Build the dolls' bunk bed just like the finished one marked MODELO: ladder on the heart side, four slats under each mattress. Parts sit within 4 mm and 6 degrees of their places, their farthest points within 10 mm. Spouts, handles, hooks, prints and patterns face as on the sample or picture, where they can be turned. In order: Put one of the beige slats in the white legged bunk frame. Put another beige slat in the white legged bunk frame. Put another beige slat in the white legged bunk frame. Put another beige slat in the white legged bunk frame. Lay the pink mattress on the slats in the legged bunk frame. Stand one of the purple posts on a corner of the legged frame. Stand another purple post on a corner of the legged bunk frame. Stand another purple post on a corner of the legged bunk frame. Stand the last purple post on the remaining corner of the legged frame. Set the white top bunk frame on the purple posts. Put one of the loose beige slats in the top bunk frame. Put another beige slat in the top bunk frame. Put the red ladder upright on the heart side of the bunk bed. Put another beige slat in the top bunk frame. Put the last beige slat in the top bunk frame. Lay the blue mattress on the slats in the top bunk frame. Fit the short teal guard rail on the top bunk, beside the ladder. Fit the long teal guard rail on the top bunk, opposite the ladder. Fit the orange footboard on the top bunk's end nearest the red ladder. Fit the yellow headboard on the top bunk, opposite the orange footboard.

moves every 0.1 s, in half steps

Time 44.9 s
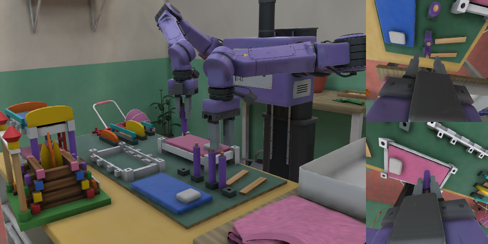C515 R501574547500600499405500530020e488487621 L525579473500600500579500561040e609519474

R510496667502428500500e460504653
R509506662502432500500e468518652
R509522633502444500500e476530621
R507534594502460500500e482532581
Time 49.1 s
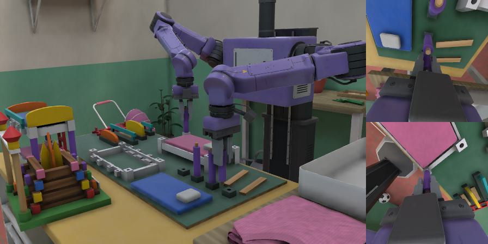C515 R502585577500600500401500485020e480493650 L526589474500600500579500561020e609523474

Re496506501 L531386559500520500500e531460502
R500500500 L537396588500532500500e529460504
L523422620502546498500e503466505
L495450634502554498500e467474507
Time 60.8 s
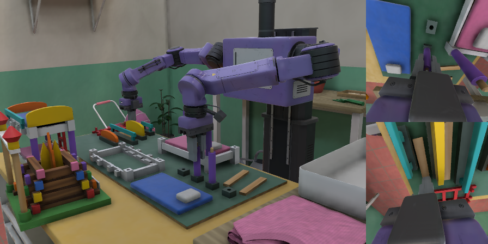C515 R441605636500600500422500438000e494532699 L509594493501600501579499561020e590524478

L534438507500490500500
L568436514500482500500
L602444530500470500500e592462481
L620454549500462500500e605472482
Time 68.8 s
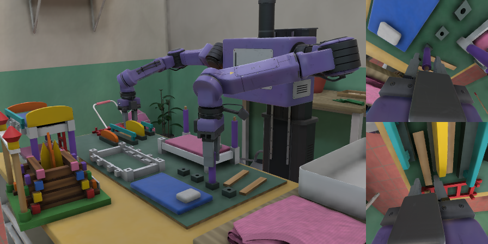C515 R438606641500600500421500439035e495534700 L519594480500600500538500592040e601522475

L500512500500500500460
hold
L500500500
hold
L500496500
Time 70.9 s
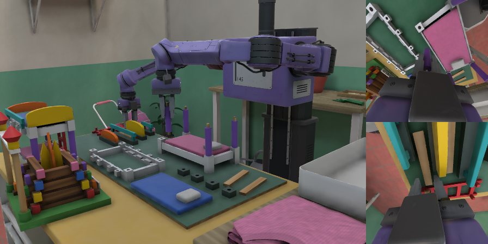C515 R438607641500600500421500439035e495533700 L485574547501600500599499486020e559519502

L449522600500556502500
L464532571500540502500
L481526537500522502500
L493514514
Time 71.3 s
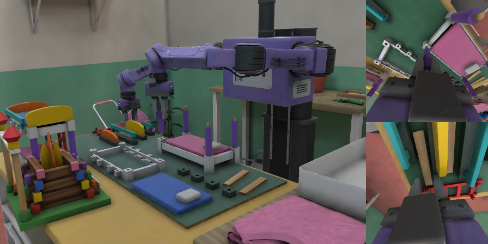C515 R438607641500600500421500439035e495534700 L479578560500600500593500463020e551523515

hold
hold
hold
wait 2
L499500496
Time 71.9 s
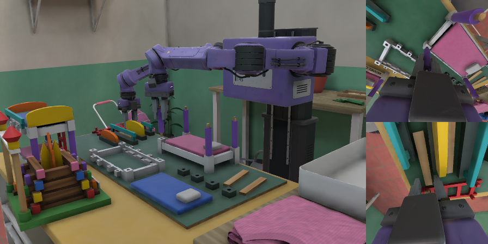C515 R438607641500600500421500439035e495534700 L479579560500600500593500463020e551524515

hold
hold
hold
L500506500
L502512500
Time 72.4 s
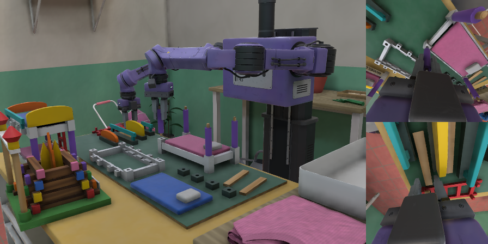C515 R438607641500600500421500439035e495534700 L479579559500600500593500463020e551524515

L502518500
L502518500
L500518500
L500516500
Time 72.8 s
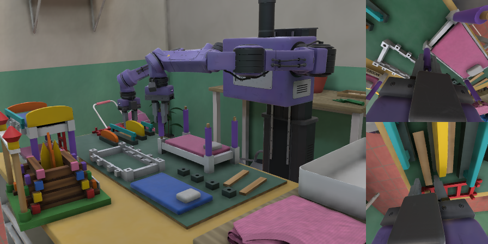C515 R439606641500600500421500439035e495534700 L479582559500600500593500463020e551525515

hold
hold
hold
L500516498
L500522498
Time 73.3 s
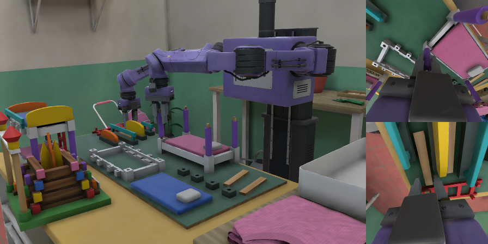C515 R439606641500600500421500439035e495533700 L479583559500600500593500463020e551525515

L500526498
L500528498
L500534498e498524500
L500538498
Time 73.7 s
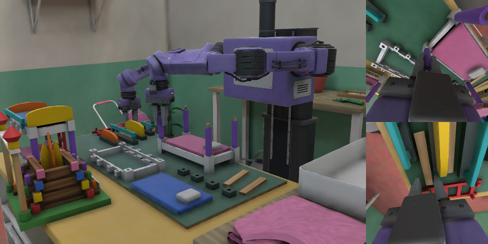C515 R439606641500600500421500439035e495533700 L479585559499600500593501463020e551527515

hold
L500532498
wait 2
L500516498
L500504498
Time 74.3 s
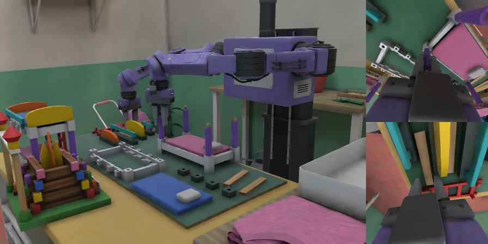C515 R439606641500600500421500439035e495533700 L479585559499600500593501463020e550527515

L500500498
L500500498500502498516
hold
L502498500500500500500
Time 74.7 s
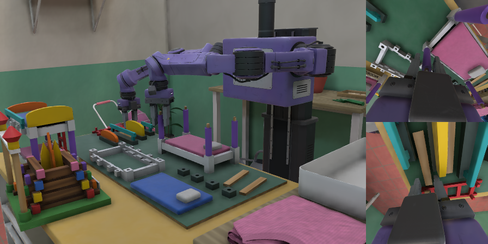C515 R438607641500600500421500439035e495534700 L479585559500600500593500463036e550527515

hold
L500494500
L500476500
L500448500
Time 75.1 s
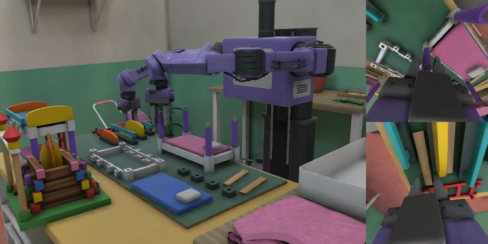C515 R438607641500600500421500439035e495533700 L479583559500600500593500463036e551526515

L500410498502498500500e503454504
L494388493502490500500e502446510
L477404478510462498500e499454515
L460442463516432497500e497474515
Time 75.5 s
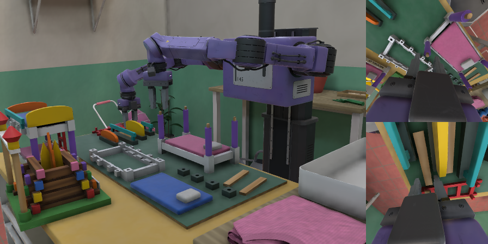C515 R439606641500600500421500439035e495533700 L478567558500600502595500470036e551518516

L445494450522408497500e497502507
L437536444524400499500
L437580444523404503500
L440612449520410506500
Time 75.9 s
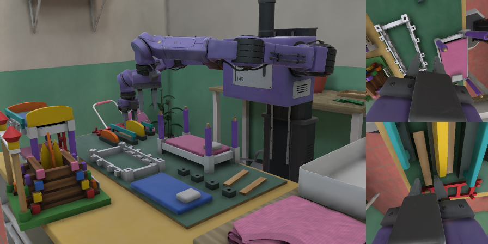C515 R438607641500600500421500439035e495533700 L468570549497599515597499526036e550520517

L453636459514428507500e501570485
L463644469510446508500
L478634480506468507500
L488608490503482504500
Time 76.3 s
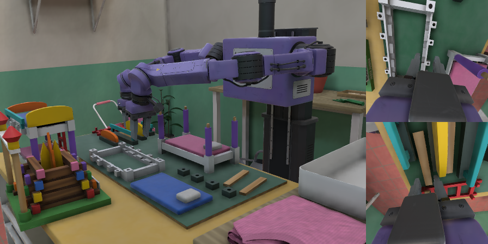C515 R438607641500600500421500439035e495533700 L461593543487597519581499559036e550531516

L497568496
L500532500
hold
hold
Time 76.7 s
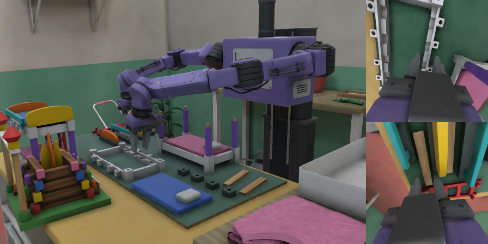C515 R438607641500600500421500439035e495533700 L460602542486597519579499561036e550535517

hold
hold
L500520500
L502538500500500502500
L502548500
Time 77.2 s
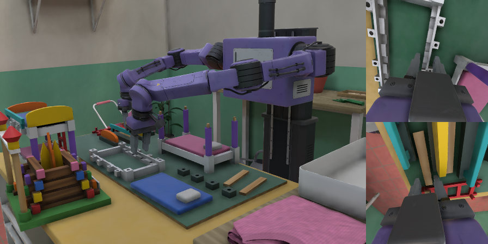C515 R439607641500600500421500439035e495533700 L460605542485597519579500561036e550537518

L502540500
L500524500
L500510500500500500464
L500504500
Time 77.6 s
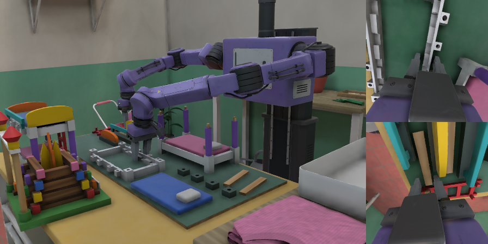C515 R438607641500600500421500439035e495533700 L460610542485597519579500561036e550539518

hold
hold
L500498500
L500478500e503494493
L502450500e503480485
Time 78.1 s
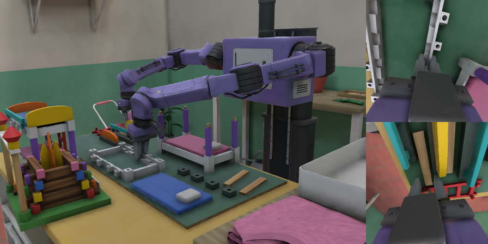C515 R438607641500600500421500439035e495533700 L460609542485597520579500561017e550539518

L507412496e512460467
L517384492
L536366486
L554360483
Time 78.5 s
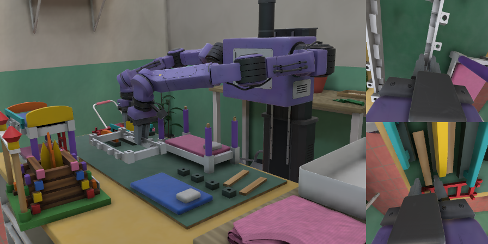C515 R438607641500600500421500439035e495534700 L463592541485597519579500562017e552530511

L573366479e557422421
L589374477e567430421
L607386482e581436420
L620398487
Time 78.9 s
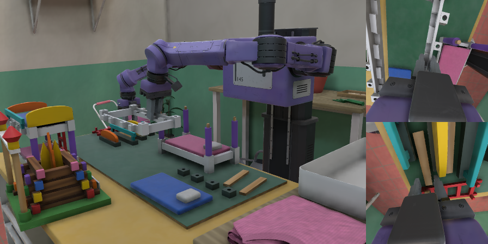C515 R438607641500600500421500439035e495533700 L477570538484597519579500562017e564517497

L631416501
L638432514e596450443
L642452534500500498500e592462452
L641470550e582470463
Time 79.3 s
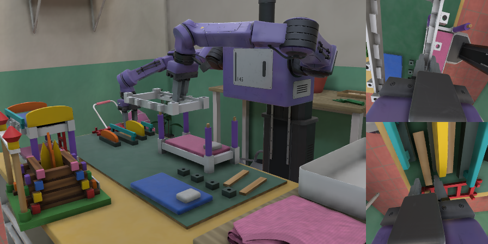C515 R439607641500600500421500439035e495534700 L500557539484597519579501562017e581508486

L634502564e568480472
L619530569e547492480
L583558556e520510488
L548566535e504522491
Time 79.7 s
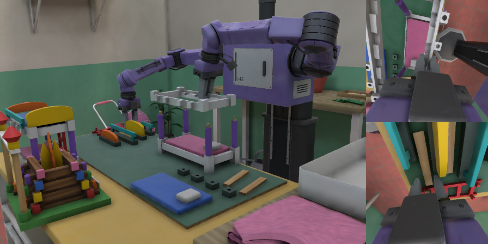C515 R439606641500600500421500439035e495533700 L520560550484597519578501562017e590506482

L520552516
hold
L502506502
hold
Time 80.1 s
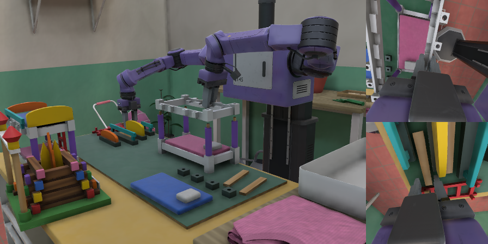C515 R438607641500600500421500439035e495534700 L522567552485597519579500562017e589509482

hold
hold
hold
R502500500500500500493 L500506500
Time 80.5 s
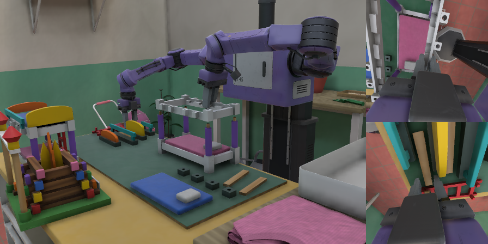C515 R438607641500600500421500439032e495534700 L522567552485597519579500562017e589509482

L500512500
L500516500500500502500
L500516500
L500516500
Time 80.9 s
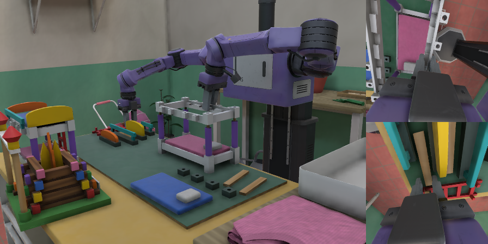C515 R439607641500600500421500439028e495534700 L522570552485597519579500562017e589510482

L502516500
R501500496 L502512500
R502500491
R502506491 L500504500500500500500
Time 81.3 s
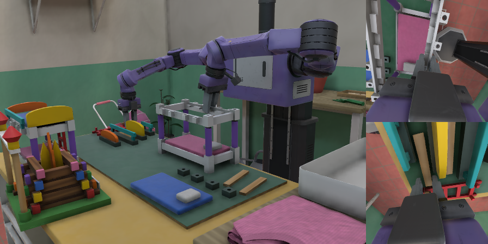C515 R439607640500600500421500439028e495533700 L522572552484597519579501562017e589510481

R501514496
R500522498 L500500500
R500526500
R500522500
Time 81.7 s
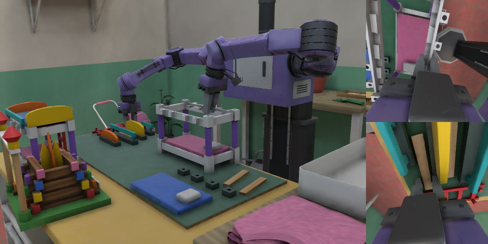C515 R439610640500600500421501439028e494532699 L522572552484597519579500562017e589511481

hold
hold
R502500500
R502500500498500500472
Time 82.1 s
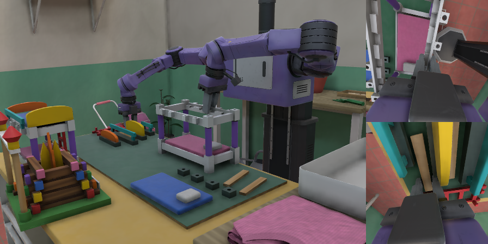C515 R439611639500600500421500439025e493531698 L522572552484597519579500562017e589511481

hold
hold
hold
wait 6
R500476500 L500508502
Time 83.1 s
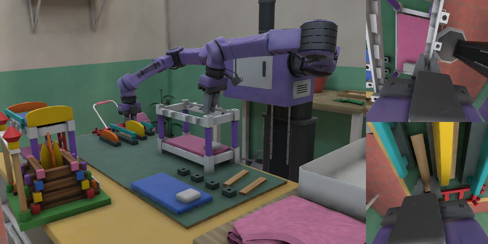C515 R439611640500600500421500439020e494532699 L522572552484597519579500562017e589511481

R504448499 L500516502
R514414491500504500500 L502516502
R529392482500510498500
R548378467500520498500 L502506500
